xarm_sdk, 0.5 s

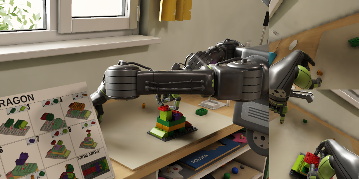R 395 94 113, -3 16 -99, 100 -7 -4, 16, tips 17 25 107, 18 67 108, 6 45 62, -10 43 56, -22 42 51. L 563 326 55, 1 0 -100, -76 -65 -1, 26, tips 15 -19 124, 15 -75 125, 6 -44 74, -10 -40 66, -21 -39 60. Base. Camera -398 1085 558, 67 -69 -28, -70 -71 6
right.set_servo_cartesian([394.5, 94.0, 112.9, -177.7, -9.3, 85.6])
right.set_gripper_position(144)
right.move_thumb(17.2, 25.0, 106.9)
right.move_index(18.0, 67.4, 107.6)
right.move_middle(6.5, 45.3, 62.4)
right.move_ring(-9.8, 42.8, 56.0)
right.move_little(-21.8, 41.8, 50.6)
left.set_servo_cartesian([563.1, 326.0, 54.6, -179.6, -0.6, -49.2])
left.set_gripper_position(227)
left.move_thumb(15.2, -18.7, 123.9)
left.move_index(14.8, -75.2, 125.2)
left.move_middle(6.1, -43.5, 74.2)
left.move_ring(-10.0, -40.4, 66.2)
left.move_little(-21.4, -39.1, 59.9)
base.move(0.0, 0.0, 0.0)

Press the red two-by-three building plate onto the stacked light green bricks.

right.set_servo_cartesian([377.0, 94.1, 151.2, -173.7, -5.8, 86.2])
right.set_gripper_position(432)
right.move_thumb(15.9, 2.5, 123.6)
right.move_index(15.8, 92.1, 125.6)
right.move_middle(6.5, 44.3, 69.8)
right.move_ring(-9.7, 40.5, 62.0)
right.move_little(-21.3, 40.2, 55.2)
left.set_servo_cartesian([563.0, 325.9, 55.0, -179.6, -0.6, -49.2])
left.set_gripper_position(230)
left.move_thumb(15.3, -18.5, 123.9)
left.move_index(14.6, -74.9, 125.2)
left.move_middle(6.1, -43.5, 74.3)
left.move_ring(-10.0, -40.5, 66.2)
left.move_little(-21.1, -39.2, 60.0)
base.move(0.0, -0.1, 0.0)
